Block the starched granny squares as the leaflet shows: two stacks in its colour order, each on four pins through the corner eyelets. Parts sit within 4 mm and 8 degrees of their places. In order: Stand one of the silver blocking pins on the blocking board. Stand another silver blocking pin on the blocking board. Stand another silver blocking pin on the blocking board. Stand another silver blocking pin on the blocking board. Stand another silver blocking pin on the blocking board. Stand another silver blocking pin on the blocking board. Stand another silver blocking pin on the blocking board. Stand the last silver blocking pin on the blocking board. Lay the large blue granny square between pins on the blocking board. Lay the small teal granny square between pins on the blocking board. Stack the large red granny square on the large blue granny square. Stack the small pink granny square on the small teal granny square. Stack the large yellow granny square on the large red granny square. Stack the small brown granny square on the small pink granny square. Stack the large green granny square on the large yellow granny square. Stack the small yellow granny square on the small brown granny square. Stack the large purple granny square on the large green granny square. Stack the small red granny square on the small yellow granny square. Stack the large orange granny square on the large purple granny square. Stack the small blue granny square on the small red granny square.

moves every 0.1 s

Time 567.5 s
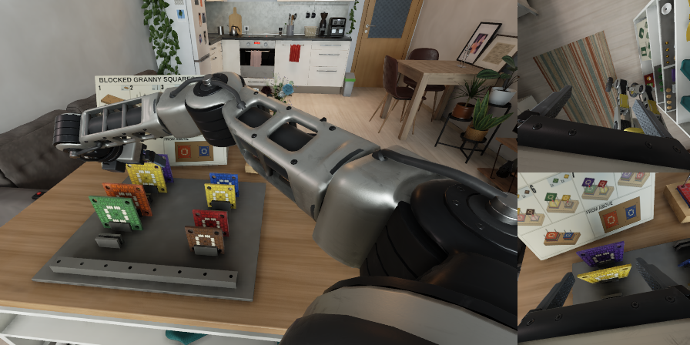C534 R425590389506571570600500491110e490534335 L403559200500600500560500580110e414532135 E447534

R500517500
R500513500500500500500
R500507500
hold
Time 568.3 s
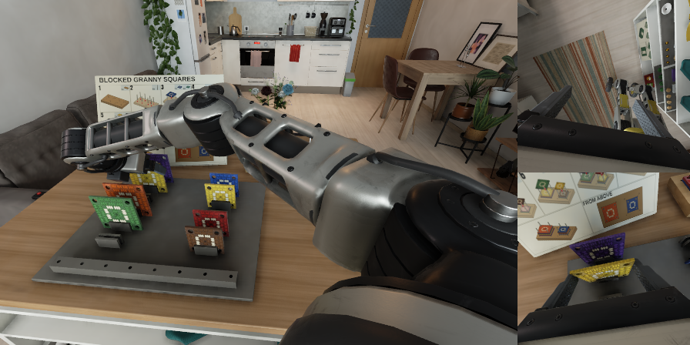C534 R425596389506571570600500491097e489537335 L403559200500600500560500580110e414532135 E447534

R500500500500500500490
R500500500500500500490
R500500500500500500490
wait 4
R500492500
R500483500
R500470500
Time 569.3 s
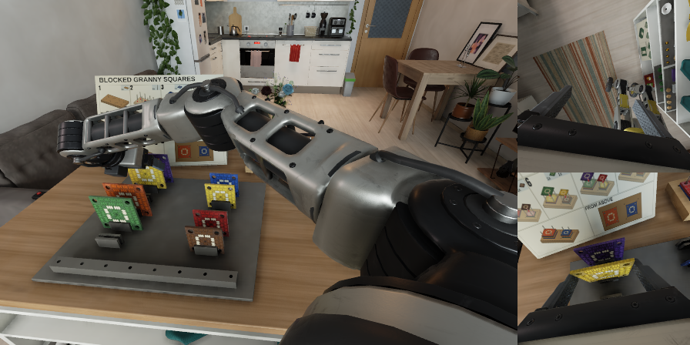C534 R425592389506571571600500491097e489535335 L403559200500600500560500580110e414532135 E447534

R501460500500501501500
R508454503500504504500
R517456507501509508500
R530469514502520518500e530480513
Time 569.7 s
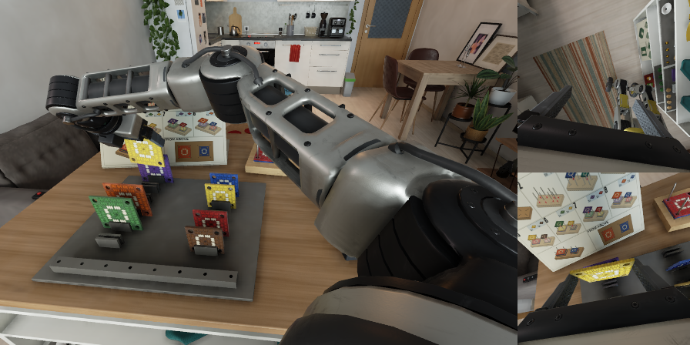C534 R430572391506570571598510481097e495526338 L403559200500600500560500580110e414532135 E447534

R541483519503530529500
R547494521503535533500
R548499520503536534500
R547501520504536535500
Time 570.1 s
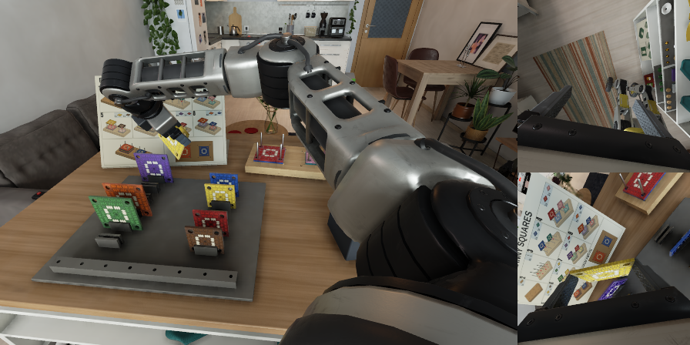C534 R450569400508571570559553440097e513523345 L403559200500600500560500580110e414532135 E447534

R547502520504536535500
R547502521504536534500
R547502521504537534500
R546502520504537535500
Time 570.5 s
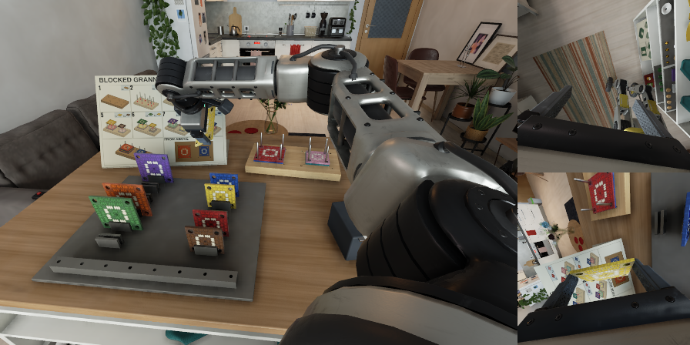C534 R468570408509571570496570429097e532528349 L403558200500600500560500580110e414532135 E447534

R547501520505536534500
R547501520505536534500
R546502520505536534500
R547502521505536534500
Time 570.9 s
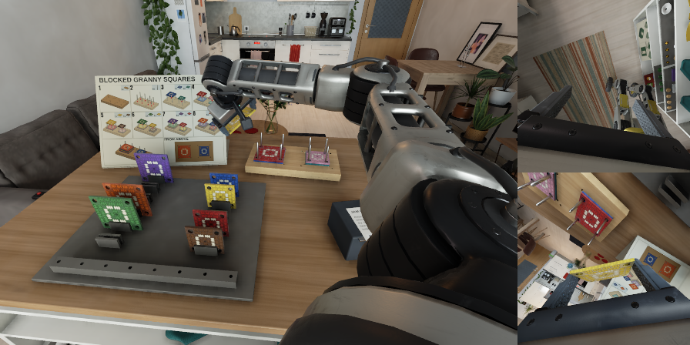C534 R489571417510571570429554456097e548532348 L403558200500600500560500580110e414532135 E447534

R547504520506536534500
R545511519506535533500
R540520517505532530500
R526530512504522522500
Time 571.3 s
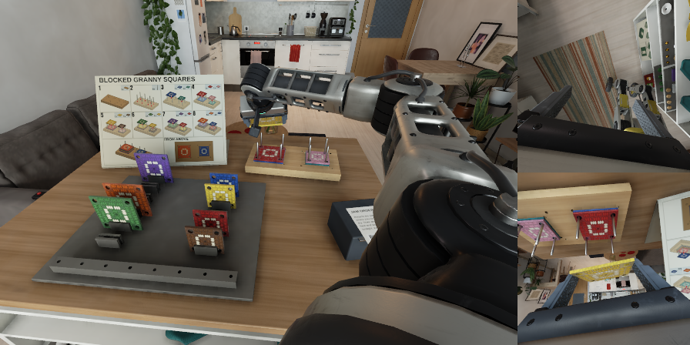C534 R510577426512571570401507509097e560537345 L403558200500600500560500580110e414532135 E447534

R512536506502512512500
R504531502501505505500
R501521500
R500510499
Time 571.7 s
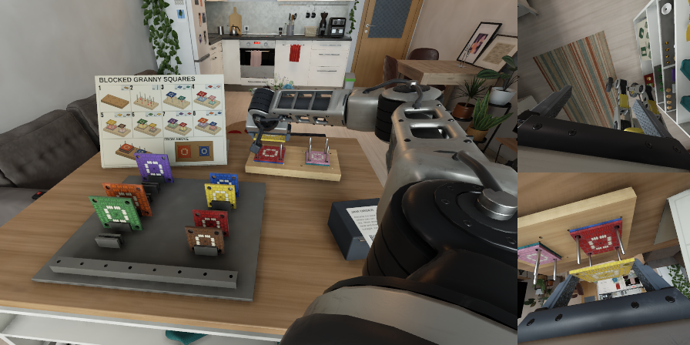C534 R512589427511570570401500516097e562539344 L403558200500600500560500580110e414532135 E447534

hold
hold
R500500500
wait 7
R499500499500501500500
hold
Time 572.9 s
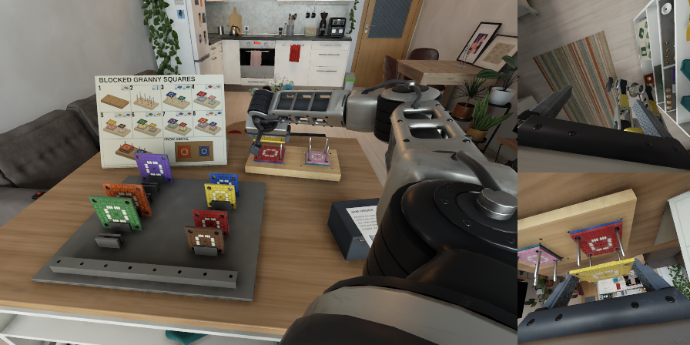C534 R511589427512571570401500517097e561539344 L403558200500600500560500580110e414532135 E447534

hold
hold
R500501501499500500500
R501503501e499497501
R500506500e499498501
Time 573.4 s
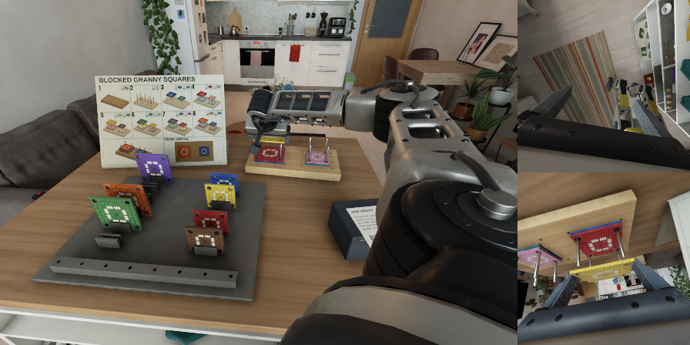C534 R511590427512571569401500517097e561539345 L403559200500600500560500580110e414532135 E447534

R500508500e499500501
R500509500e500502500
R500508500500500501500e500501501
R500510500
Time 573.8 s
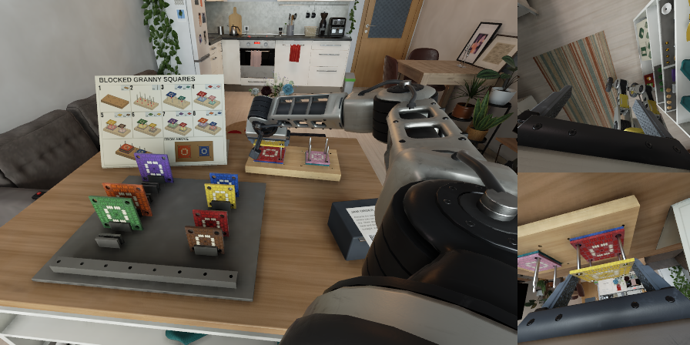C534 R511594427512571569401500517097e560539345 L403558200500600500560500580110e414532135 E447534

R500513500
R500515500
R500514500
R500514500
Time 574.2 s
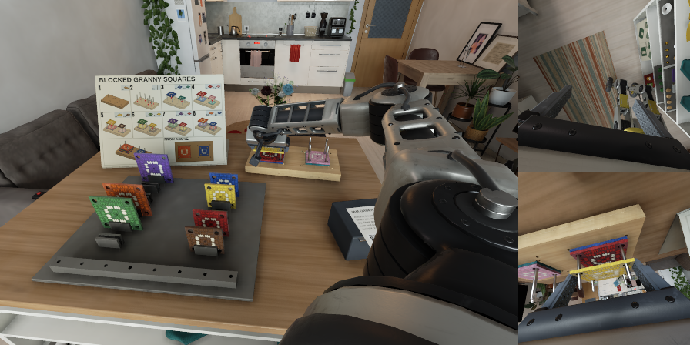C534 R511599427512571569401500517097e559540345 L403558200500600500560500580110e414532135 E447534

R500514500
R500510500
R500506500
hold
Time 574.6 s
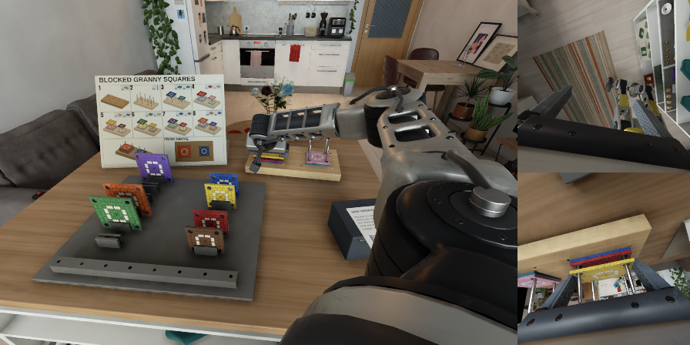C534 R511604427512571569401499517097e558541346 L403558200500600500560500580110e414532135 E447534

hold
hold
R500500500500500500513
hold
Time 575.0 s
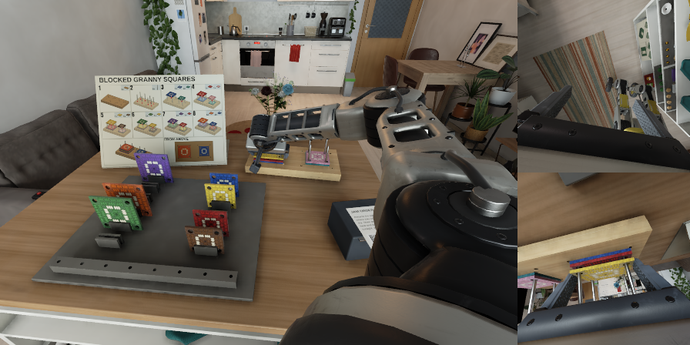C534 R511604427512571569401499517099e558541346 L403558200500600500560500580110e414532135 E447534

hold
hold
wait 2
R500493499
R500484498
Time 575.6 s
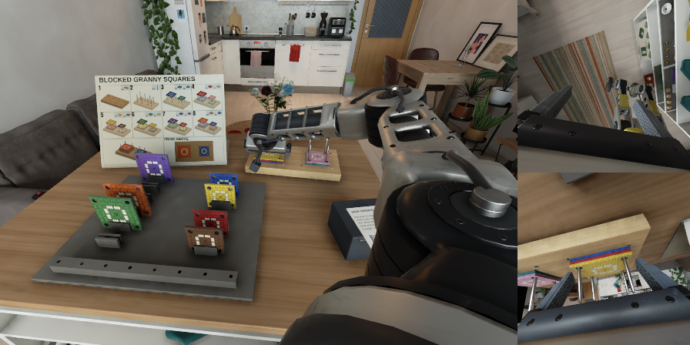C534 R511602426511571569401500517110e558541345 L403558200500600500560500580110e414532135 E447534

R500471497
R499460495500499499500
R495459486499493492500
R491464476497485485500
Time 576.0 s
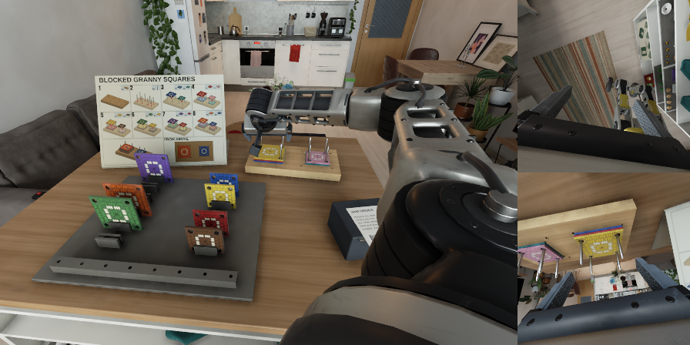C534 R510586422512571569401508509110e562539344 L403558200500600500560500580110e414532135 E447534

R486476467496475477500
R484488460495468470500
R482496456495466467500
R482499456495466467500
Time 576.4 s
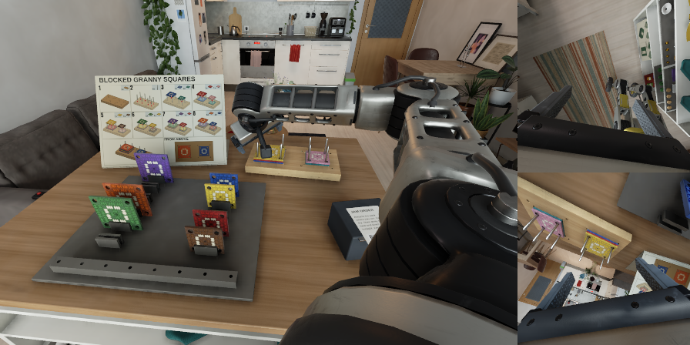C534 R504581407511571570415543469110e565538343 L403558200500600500560500580110e414532135 E447534

R481500455495466467500
R481501455495465467480e492495503 Le500501500
R481502455495465467500e489492504
R481501455496465467500e485494506
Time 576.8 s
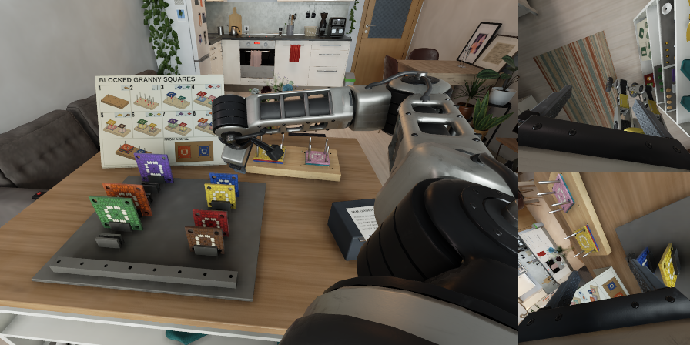C534 R496581387509571570471569434090e562536344 L403558200500600500560500580110e414532135 E447534

R482501455496466466500
R482501456496466466500
R481501456495466467500
R481501455495466467500
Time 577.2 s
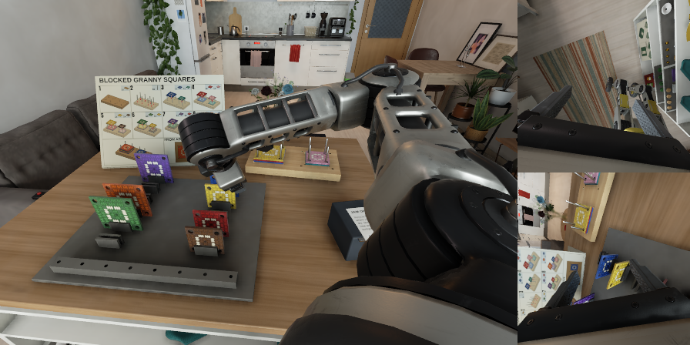C534 R487581365508571570550558436090e552534347 L403559200500600500560500580110e414532135 E447534

R482501455496466467500
R482501455496466467500e458483504
R481503455496466468500e451474499
R481505457497468470500e446469493
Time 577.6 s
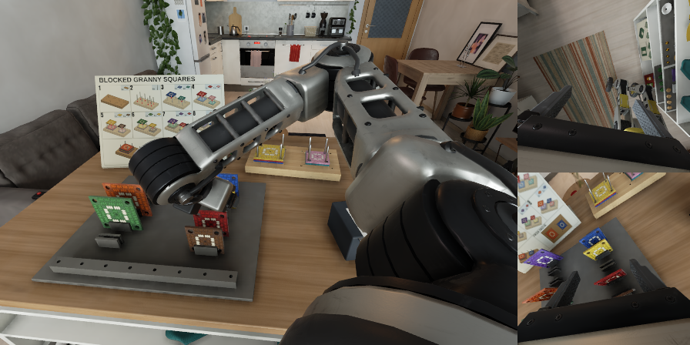C534 R478582345506571571595518474090e534526349 L403559200500600500560500580110e414532135 E447534

R486514465498477477500e452482493
R491521476499487486500
R495522488499494494500
R498517496
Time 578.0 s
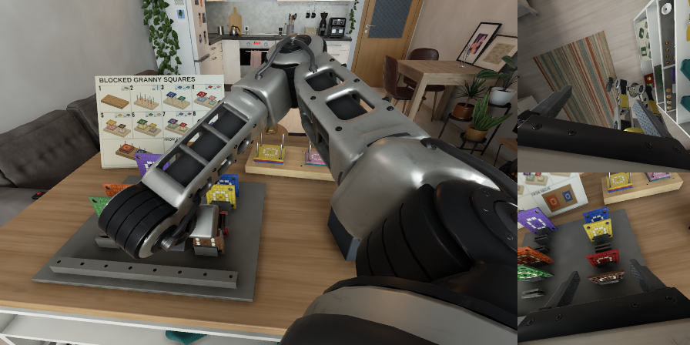C534 R475590336506570571600500492090e517523346 L403559200500600500560500580110e414532135 E447534

R500510499
hold
hold
hold
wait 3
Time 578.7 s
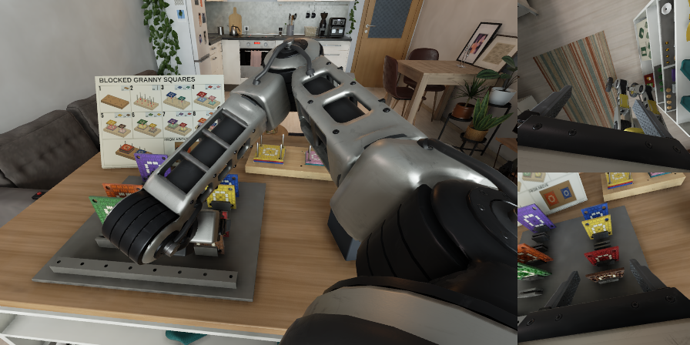C534 R475591336506570571600500491090e516525346 L403559200500600500560500580110e414532135 E447534

R500505500
R500511500
R499517500
R499518501499501500500
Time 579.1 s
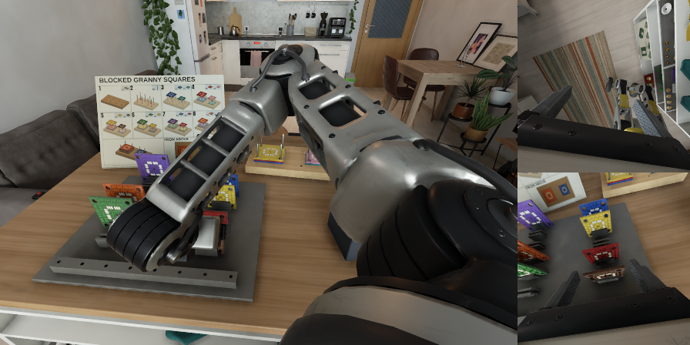C534 R475596336506570571600500491090e515527347 L403559200500600500560500580110e414532135 E447534

R500517500
R500513500500500500500
R500507500
hold
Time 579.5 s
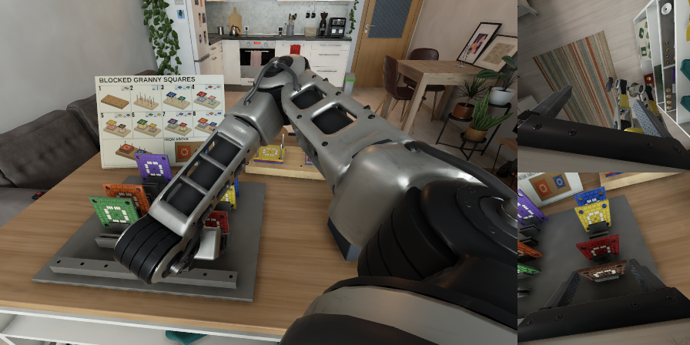C534 R475601336507571570600500491090e513530346 L403559200500600500560500580110e414532135 E447534

hold
R500500500500500500460
R500500500500500500460
R500500500500500500460
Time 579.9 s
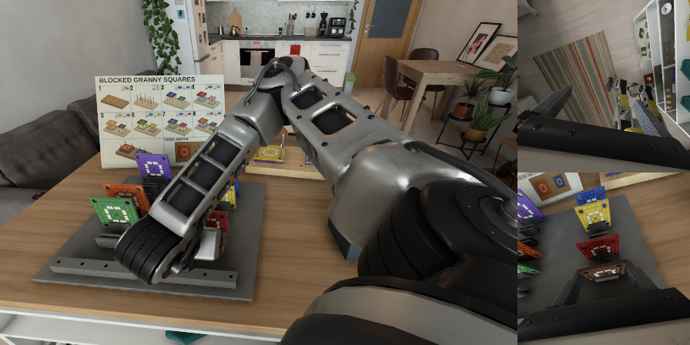C534 R475601336507571570600500491075e513530347 L403559200500600500560500580110e414532135 E447534

R500500500500500500490
R500500500500500500490
R500500500500500500490
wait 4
R500492500
R500483500
R500471500
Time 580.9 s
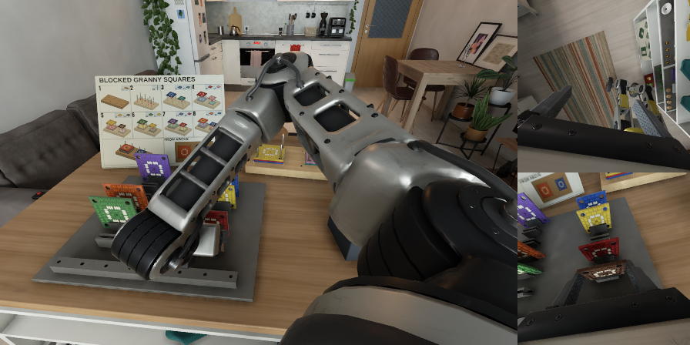C534 R475598336507571570600500491075e514528347 L403559200500600500560500580110e414532135 E447534

R501462502500501501500
R508459509501507507500e526474500
R517462519502515514500e540475500
R527474530502524523500e556494502
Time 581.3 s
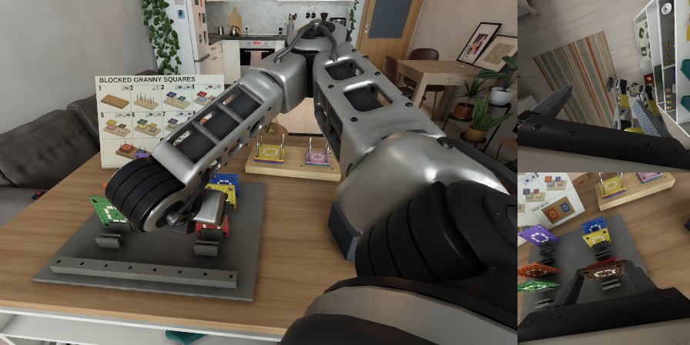C534 R477583339506571570598508484075e526518347 L403559200500600500560500580110e414532135 E447534

R534487539503532530500
R537496543504535533500
R538499543505535533500
R538499543505535533500
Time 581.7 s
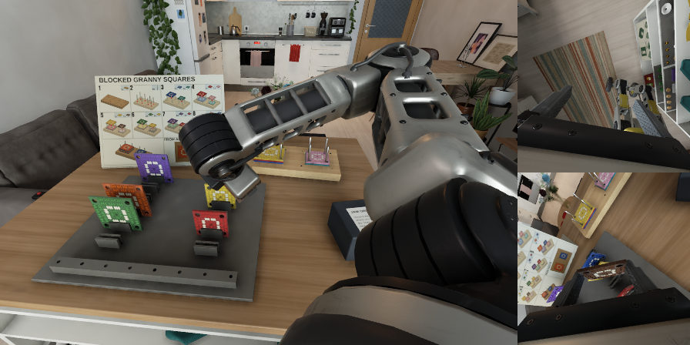C534 R492578356507571570567548444075e556528345 L403559200500600500560500580110e414532135 E447534

R538499543505535534500
R538500543505535533500
R538500543505535533500
R538500543505535533500
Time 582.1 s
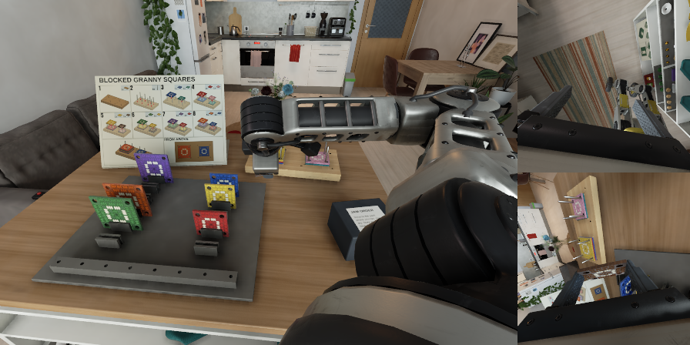C534 R511577377509571570490571430075e578541335 L403559200500600500560500580110e414532135 E447534

R538500543505535533500e523520479
R537500543505535534500e517519482
R537500543506535534500e511517486
R538500543506535533500e507513490
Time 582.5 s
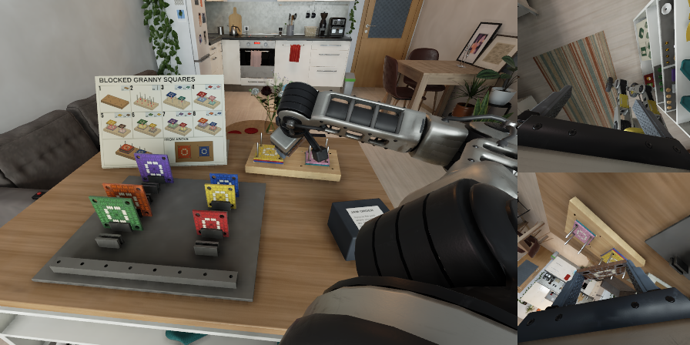C534 R525577394511571570431556454075e586549327 L403559200500600500560500580110e414532135 E447534

R537500543506535533500e503512494
R536501543506533532500
R536506541505530528500
R530516535504521519500
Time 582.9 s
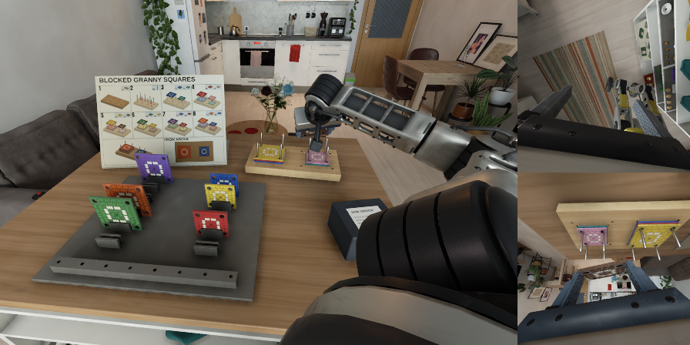C534 R542578413512571570401515502075e587553326 L403559200500600500560500580110e414532135 E447534

R521523526503511510500
R511523515501504504500
R503517505e501493501
R499509500e501493501
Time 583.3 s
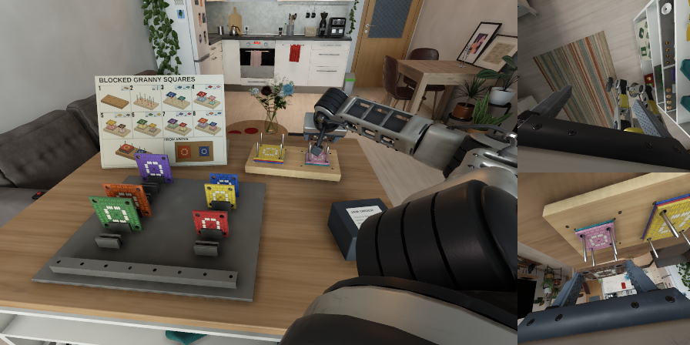C534 R550588422513571569402500518075e587551326 L403559200500600500560500580110e414532135 E447534

hold
hold
hold
hold
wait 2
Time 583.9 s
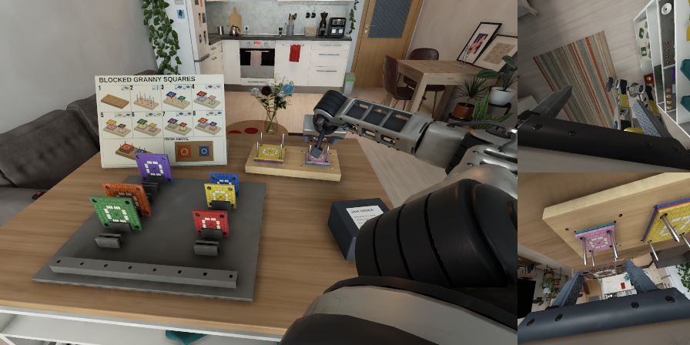C534 R550589422513571569402500518075e587550326 L403558200500600500560500580110e414532135 E447534

R500502502502500500500
R500504503503499500500
R501507502502499500500
R501509501
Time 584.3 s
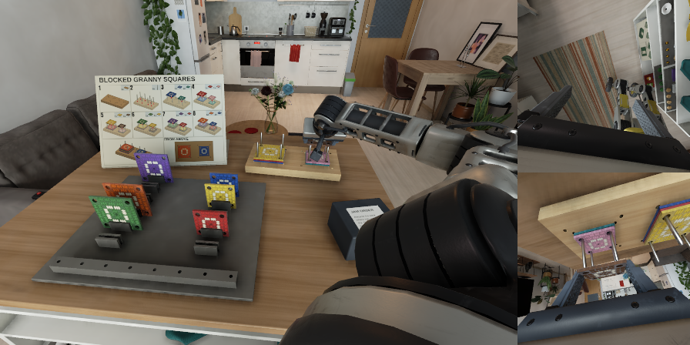C534 R550590423512569571401500517075e587550326 L403558200500600500560500580110e414532135 E447534

R500509500e501494500
R500508500e499492503
R499510500e499494502
R500513500e499494502
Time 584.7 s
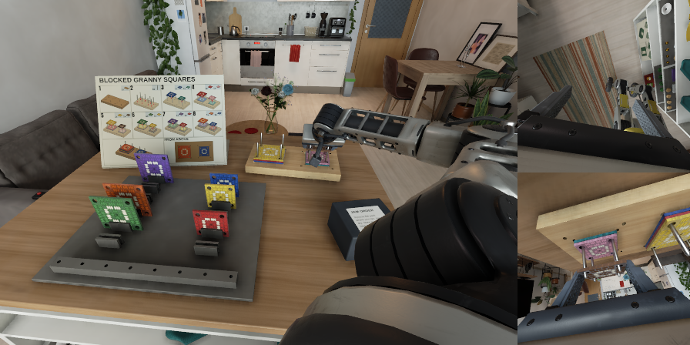C534 R550596423512569572401500517075e587548327 L403559200500600500560500580110e414532135 E447534

R500515500e499494502
R500514500e499494502
R500514500e497494504
R500514500e496495505
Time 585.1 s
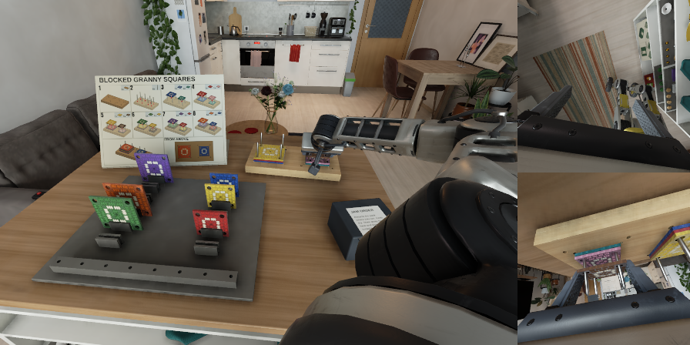C534 R550602423512569572401500517075e586545328 L403559200500600500560500580110e414532135 E447534

R500510500e497495504
R500506500
hold
hold
hold
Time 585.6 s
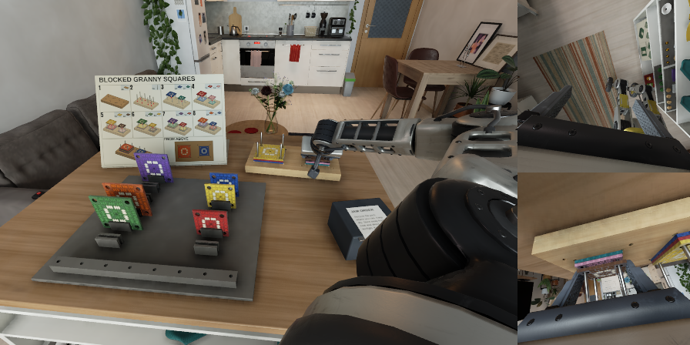C534 R550604423512569572401500517075e585544329 L403558200500600500560500580110e414532135 E447534

R500500500500500500515
hold
hold
hold
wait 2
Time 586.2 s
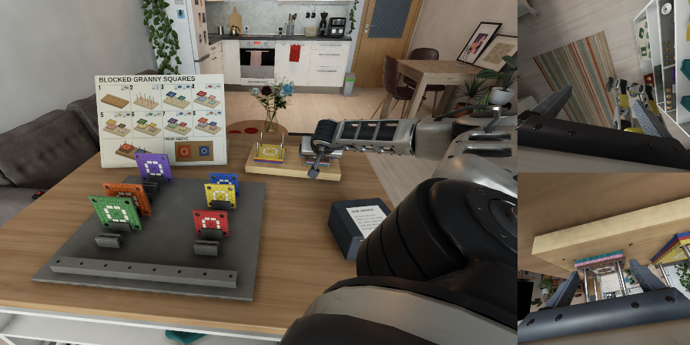C534 R550604423512569572401500517090e585544329 L403558200500600500560500580110e414532135 E447534

R500492499
R500483498
R499468496
R497457495500499499500
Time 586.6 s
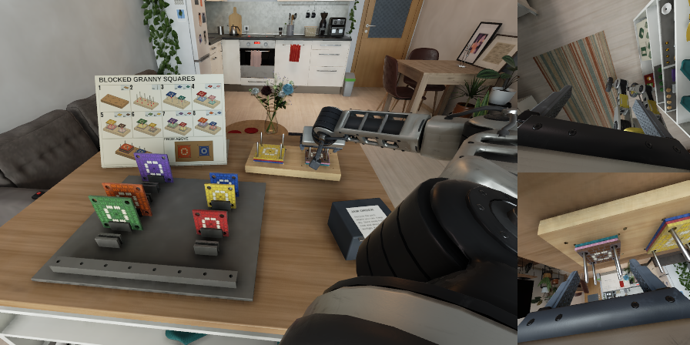C534 R550594422512569572401500517090e587544327 L403558200500600500560500580110e413532135 E447534

R486458489499495495500
R472466483498489489500
R458478478497481480500
R449490473496474473500
